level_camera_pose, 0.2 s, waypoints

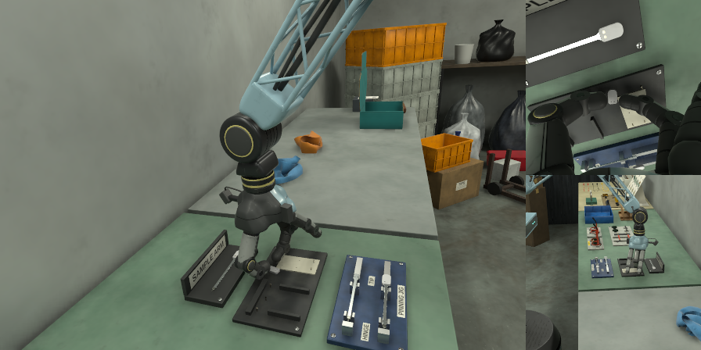R -17 419 584, 5 100 5, 64 -7 76, 16, tips 0 -21 158, 30 125 157, 0 18 160, -30 125 157. Camera 440, -3 36 93, 100 8 0
R496605396505600505564493576016t500500500i500500500m500500500r500500500

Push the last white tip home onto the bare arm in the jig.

R495606396505600505564493576016t500501500m500499500r500500501
